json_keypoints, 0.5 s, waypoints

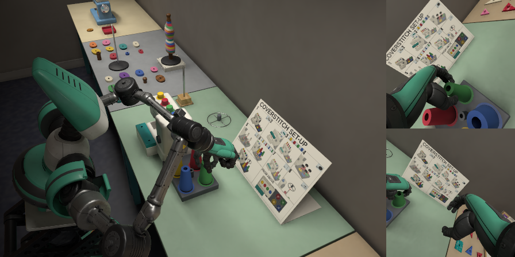R 520 -380 323, 1 0 -100, 100 0 1, 45, tips 15 17 124, 24 77 126, 6 77 125, -10 41 66, -21 40 59. L 576 -186 124, -1 0 -100, -93 37 1, 32, tips 15 -23 124, 24 -70 125, 6 -71 125, -10 -43 56, -22 -42 51. Base. Camera 181 -949 1008, 32 71 -63, 91 -41 0
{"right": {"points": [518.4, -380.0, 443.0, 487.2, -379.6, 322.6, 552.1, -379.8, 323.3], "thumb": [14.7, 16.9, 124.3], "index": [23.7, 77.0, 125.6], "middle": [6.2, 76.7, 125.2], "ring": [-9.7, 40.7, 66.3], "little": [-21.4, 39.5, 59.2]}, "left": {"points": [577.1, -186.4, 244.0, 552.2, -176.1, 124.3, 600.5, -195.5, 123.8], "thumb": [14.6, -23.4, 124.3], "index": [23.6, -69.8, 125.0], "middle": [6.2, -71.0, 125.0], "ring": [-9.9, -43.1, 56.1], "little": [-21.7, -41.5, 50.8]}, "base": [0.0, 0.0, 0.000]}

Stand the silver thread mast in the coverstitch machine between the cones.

{"right": {"points": [518.4, -380.0, 443.1, 487.2, -379.7, 322.7, 552.1, -379.8, 323.4], "thumb": [14.7, 17.0, 124.3], "index": [23.9, 77.4, 125.6], "middle": [6.1, 76.7, 125.2], "ring": [-9.7, 40.7, 65.9], "little": [-21.2, 39.5, 58.8]}, "left": {"points": [577.2, -186.1, 244.1, 546.0, -173.7, 124.3, 606.8, -198.0, 123.8], "thumb": [14.6, -16.3, 124.5], "index": [23.6, -76.8, 125.0], "middle": [6.2, -77.6, 125.1], "ring": [-9.8, -40.4, 61.9], "little": [-21.3, -40.0, 55.5]}, "base": [0.0, -0.1, 0.000]}
